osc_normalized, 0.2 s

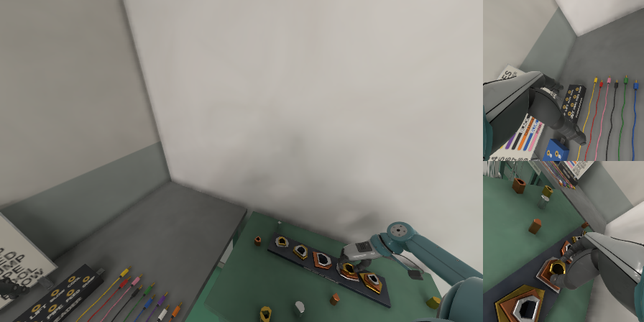R 232 -533 49, 1 0 -100, 61 79 0, 20, tips 16 22 124, 16 69 125, 6 45 63. L 409 341 257, 0 0 -100, -100 0 0, 96, tips 15 12 123, 21 -106 124, 4 -106 125. Base. Head -25 30. Camera 108 -38 689, 79 -36 -50, -42 -91 0

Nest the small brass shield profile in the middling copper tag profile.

[0.001, -0.001, 0.003, 0.000, 0.000, 0.000, 0.88, -0.010, -0.079, 0.016, -0.010, 0.079, 0.020, 0.000, 0.000, 0.000, 0.000, 0.000, 0.000, 0.000, 0.000, 0.000, -1.00, 0.000, 0.000, 0.000, 0.000, 0.000, 0.000, 0.000, 0.000, 0.000, 0.000, 0.000, 0.000, 0.000, 0.000]
